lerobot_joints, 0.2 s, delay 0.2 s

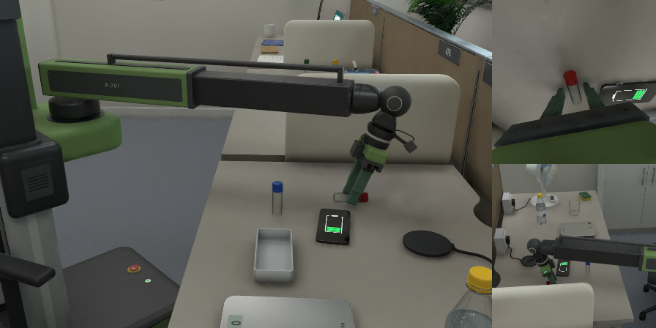R joints 60 374 -6 -109 161, 437 -713 20, -25 23 -94, -66 -75 0, 44. Torso joints 511. Camera -510 -1401 569, 61 70 -38, 75 -66 -1
{"j1.pos": 59.6, "j2.pos": 373.6, "j3.pos": -6.3, "j4.pos": -108.8, "j5.pos": 161.0, "grip.pos": 40, "t1.pos": 510.6}

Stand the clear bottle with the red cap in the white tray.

{"j1.pos": 59.7, "j2.pos": 373.9, "j3.pos": -6.1, "j4.pos": -108.8, "j5.pos": 161.5, "grip.pos": 16, "t1.pos": 511.0}
